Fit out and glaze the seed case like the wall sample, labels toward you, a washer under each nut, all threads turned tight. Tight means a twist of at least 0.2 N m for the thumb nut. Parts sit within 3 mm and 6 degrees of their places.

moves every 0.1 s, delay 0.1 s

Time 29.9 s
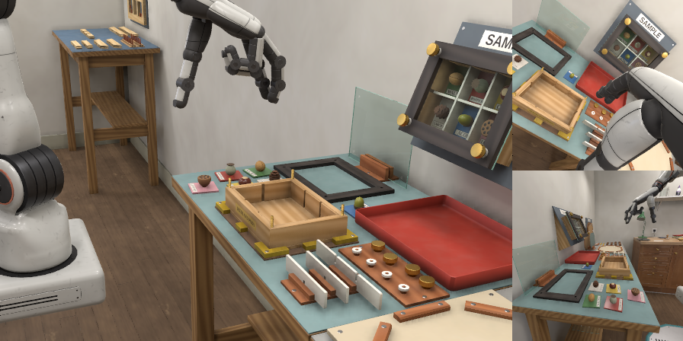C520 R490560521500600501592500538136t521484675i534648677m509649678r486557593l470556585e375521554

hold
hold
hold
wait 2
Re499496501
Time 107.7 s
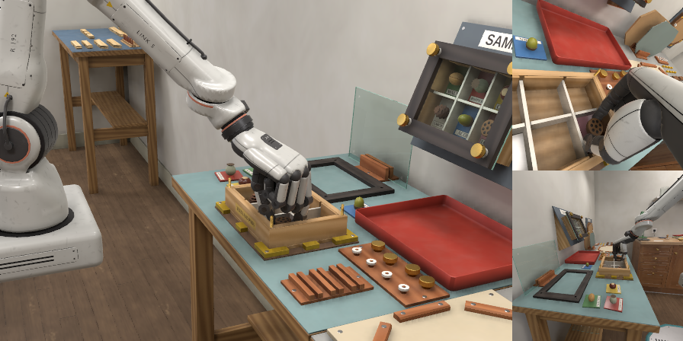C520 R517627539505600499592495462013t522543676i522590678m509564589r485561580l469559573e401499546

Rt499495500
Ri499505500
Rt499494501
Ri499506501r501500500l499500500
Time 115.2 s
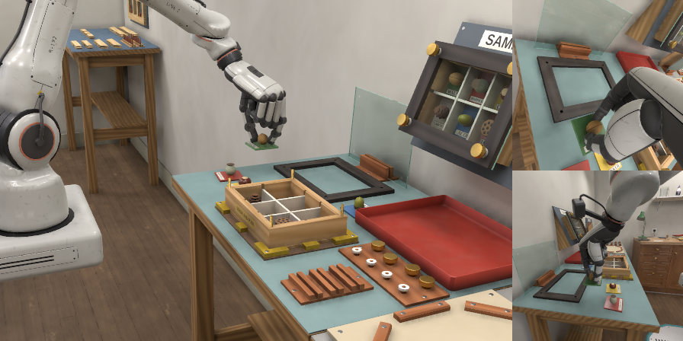C520 R507610633500600501591500459011t521545676i522590678m510564589r485560580l469559573e412505571

R511499450500502500500
R510499452
R510500452499502500500
R510500451
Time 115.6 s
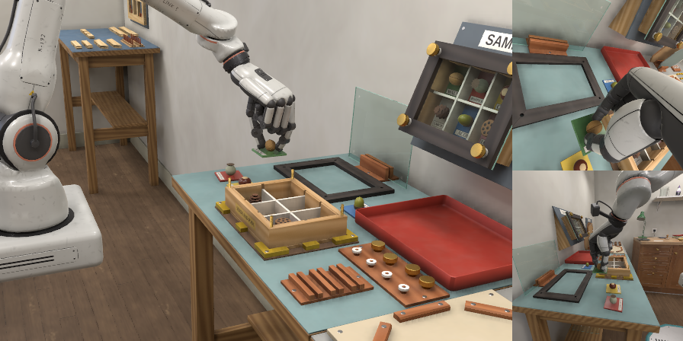C520 R512609612500600502591501458011t521545676i522590678m510564588r486561580l469559572e408502561

R510499451499502499500
R509499453
R509499456t499508498
R508502463499501499500
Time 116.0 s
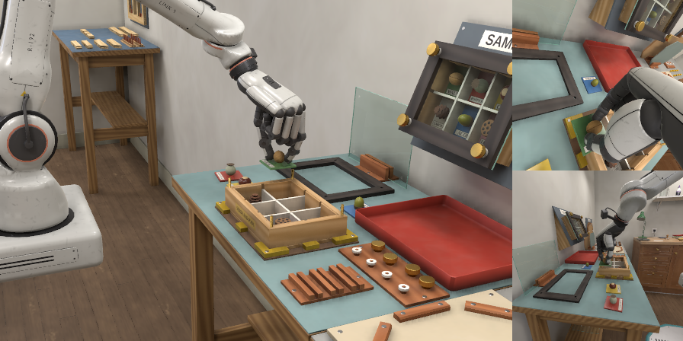C520 R516610591500600501590501456011t521545676i522590678m510564588r486561580l469559572e404500554

R505509474
R503513486499501500500
R501514495
R500511498
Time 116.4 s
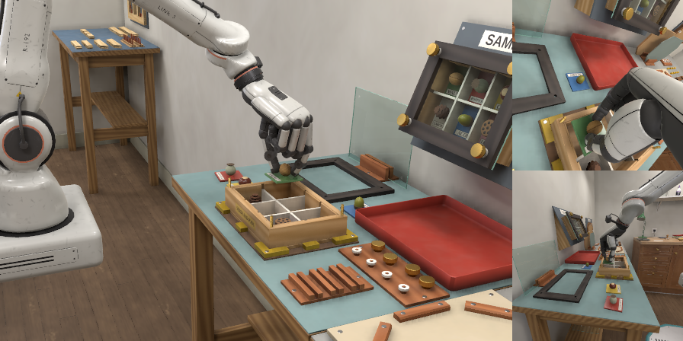C520 R519613579500600501589501455011t520545676i522589678m510564588r486561580l469559572e404500552

R499505500
R499500500500500499500
hold
hold
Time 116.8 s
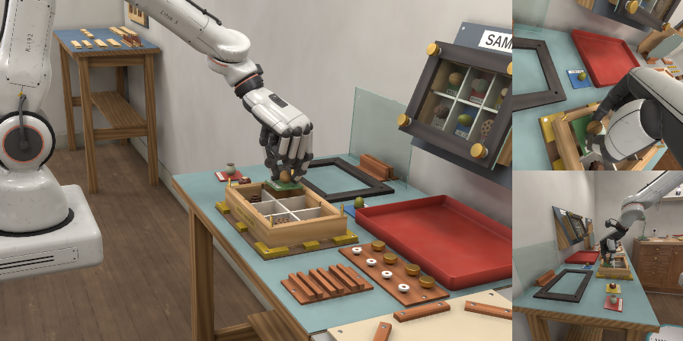C520 R519616579500600500589500455011t520545676i522589678m510564588r486561580l469559572e406500553

R498501499501500499500
R498504499503500498500
R498506499
R500506500501500499500
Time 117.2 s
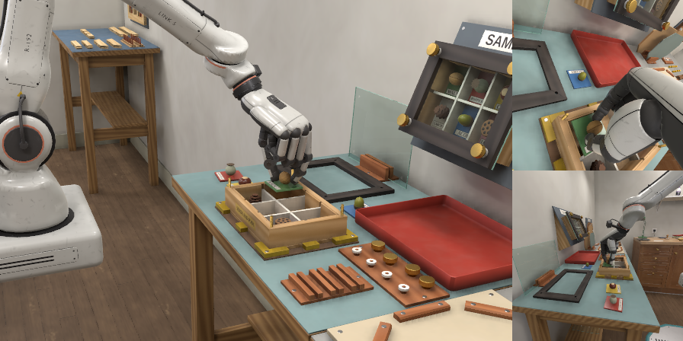C520 R519617579502600502589500455011t520545676i522589678m510564588r486561580l469559572e405500553

R500507502
R500507502
R499507500501500499500
R499507498503500497500
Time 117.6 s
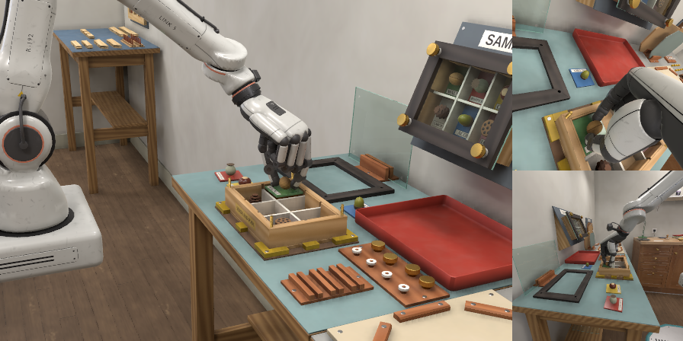C520 R519620579503600503589499455011t520545676i522589678m510564588r486561580l469559572e406500553

R498508497504500495500
R497508497504500495500
R497509498504500496500
R498509499503500497500
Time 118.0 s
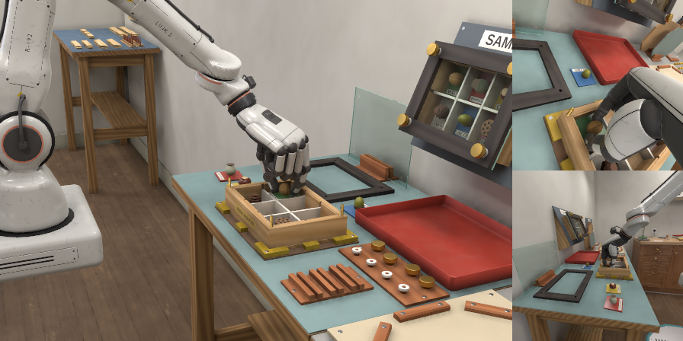C520 R519624579508599508589496455011t519545676i522589678m510564588r486561580l469559572e406500553

R499506499
hold
hold
Rt501506499i501494499
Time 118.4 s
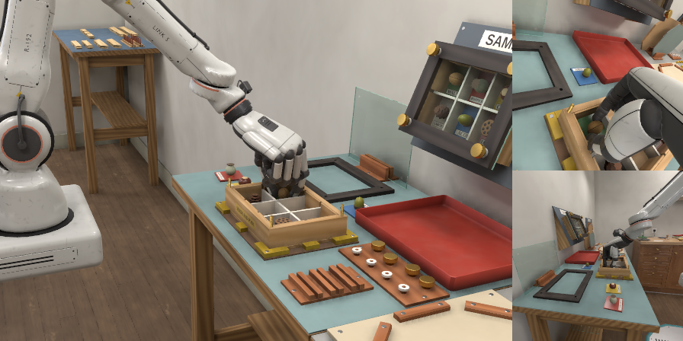C520 R519626579511599511589495454010t519545676i522589678m510564588r486561580l469559572e406500552

Rt500502500i500498500
Rt500499500i500501500
Rt500499500i500501500
Rt500498500i500502500
Rt500496500i500503500
Ri500504500
Rt500495500
Ri500505500
Rt501494500
Ri500506501
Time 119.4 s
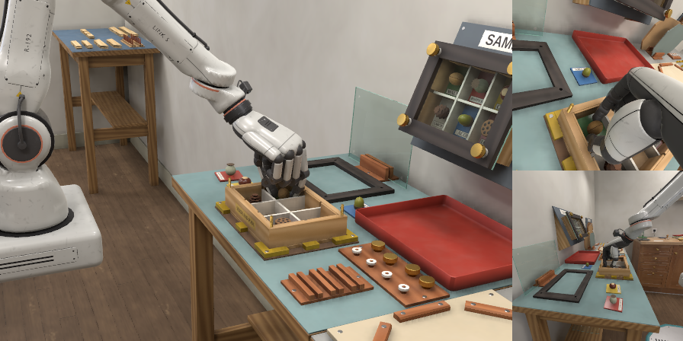C520 R518626578511599511589495454012t518544676i522590677m510564588r486561580l469559572e406500552

Rt501493501i500507501r501500500l499500500
hold
Rt502492502i500508501
R500500501
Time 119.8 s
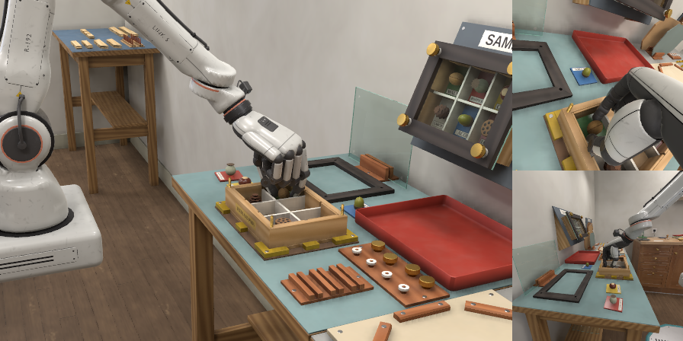C520 R518626578511599511589495454012t518544675i522591677m510564588r487561580l468559572e406500552

R500493501t502491502r499500500l501500500
R500483502t502491502i500508501
R499470503i500504501
R496463507499501501500t504497501i499498501m499498517r500496514l502496512
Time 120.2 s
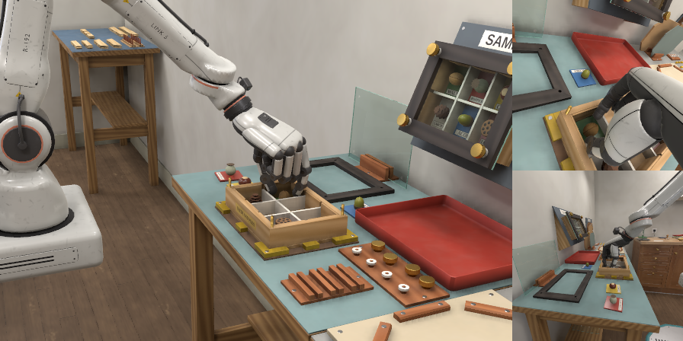C520 R519623579511599511589495454021t518539676i522598678m510564588r486561580l468559572e404500552

R488468520499502502500t503505499i500497499m499498516
R480480533498502502500t501511498i500493498m499499510r500498508l501498507
R476490541497502503500t500502500i500497500m500500503r500500503l500500503
R474497543498503504500m500500502
